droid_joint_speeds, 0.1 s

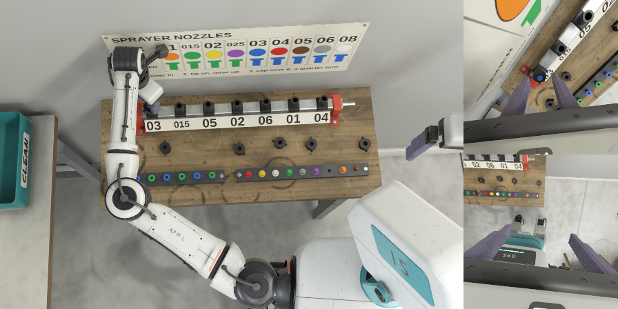R joints 152 22 -96 80 -34 115 -112, 300 -100 494, 0 0 -100, 0 -100 0, 128. L joints 98 65 -93 63 91 -95 -39, 498 543 140, 0 0 -100, -61 -80 0, 48. Torso joints 387. Base. Camera 46 279 1399, 25 2 -97, 6 -100 -1

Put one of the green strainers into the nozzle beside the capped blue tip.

[0.01, -0.02, 0.00, -0.04, 0.00, 0.02, -0.01, 0.00, 0.42, 0.39, -0.08, 0.61, 0.03, -0.32, 0.82, 0.77, -0.008, 0.000, 0.000, 0.00]
